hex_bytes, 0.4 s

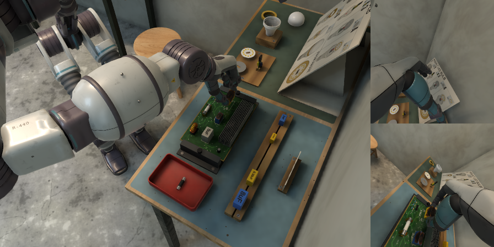R 84 700 579, 30 94 -14, 56 -6 83, 16, tips 22 33 153, 23 83 155, 9 55 79. L 223 413 677, 64 65 -40, -53 0 -85, 119, tips 21 13 152, 30 -130 154, 6 -130 154. Base. Camera 784, -5 82 57, 100 6 0

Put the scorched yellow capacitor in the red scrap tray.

73869E6BA8007E97FDFF1800800800800800800800800800800800800800800800000800800800800800800800800800800800800
